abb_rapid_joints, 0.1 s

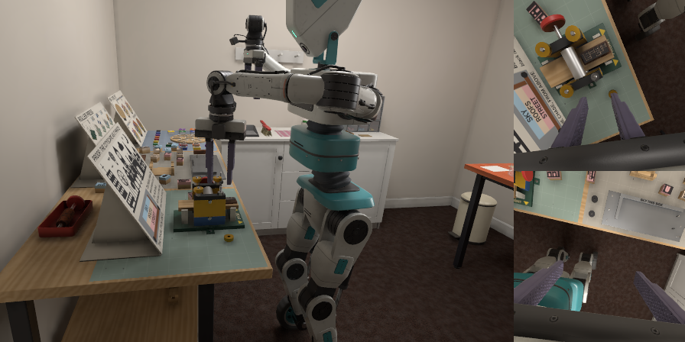R joints 138 57 -90 125 -44 106 -105, 262 -216 1196, 0 0 -100, 0 -100 0, 128. L joints 104 48 -100 99 99 -89 -62, 476 240 1008, 0 0 -100, -93 37 0, 42. Torso joints 396. Base. Camera 655 1122 1327, -29 -91 -31, -96 29 5
T_ROB_R: MoveAbsJ [137.8,56.5,-89.8,125.0,-44.1,105.7,-104.6], vmax, fine, tool0;
T_ROB_R: g_MoveTo 128.0;
T_ROB_L: MoveAbsJ [103.9,47.7,-100.3,98.6,99.1,-88.6,-61.7], vmax, fine, tool0;
T_ROB_L: g_MoveTo 42.3;
Set_torso [395.7];
Set_base [0.0,0.0,0.0];

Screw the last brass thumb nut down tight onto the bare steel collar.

T_ROB_R: MoveAbsJ [137.8,56.5,-89.9,125.1,-44.2,105.7,-104.6], vmax, fine, tool0;
T_ROB_L: MoveAbsJ [102.3,51.9,-104.3,100.9,96.6,-84.4,-37.0], vmax, fine, tool0;
